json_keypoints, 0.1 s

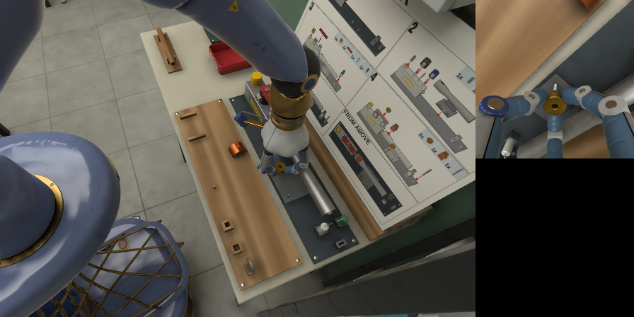R 530 -148 46, -2 -12 -99, 100 5 -2, 19, tips 0 -17 146, 16 8 146, -15 9 146. Base. Camera 278 -332 593, 29 40 -87, 82 -57 2
{"arm": {"points": [531.6, -133.9, 164.8, 510.0, -149.1, 46.1, 549.1, -147.3, 45.2], "thumb": [0.0, -17.5, 146.2], "index": [15.6, 8.5, 146.1], "middle": [-15.0, 9.0, 146.2]}, "base": [0.0, 0.0, 0.000]}

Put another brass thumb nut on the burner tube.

{"arm": {"points": [532.2, -133.4, 160.3, 518.0, -148.9, 41.6, 542.3, -147.6, 41.0], "thumb": [0.0, -7.5, 141.7], "index": [1.6, 2.5, 139.1], "middle": [-2.0, 0.5, 139.2]}, "base": [0.0, 0.0, -0.001]}
